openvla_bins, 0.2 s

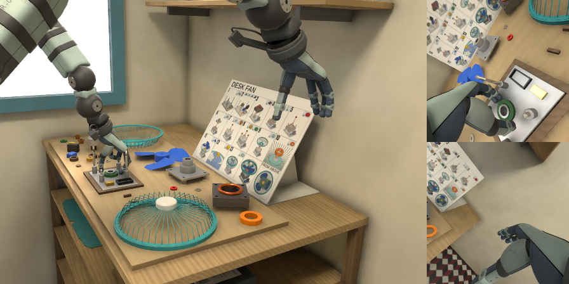R 152 -52 718, -4 95 30, 86 -12 50, 81, tips 13 -10 103, 18 89 104, 3 90 105, -11 90 102. L -293 80 1162, -28 93 25, -83 -10 -55, 45, tips 12 -10 105, 19 -66 104, 5 -70 105, -9 -34 55. Base. Camera 469, 4 -95 -30

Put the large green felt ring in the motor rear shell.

128 128 128 128 128 128 255 128 128 128 128 128 128 128 128 128 128 128 128 128 128 128 128 128 128 170 128 128 128 128 127 128 128 129 129 128 128 128 128 128 128
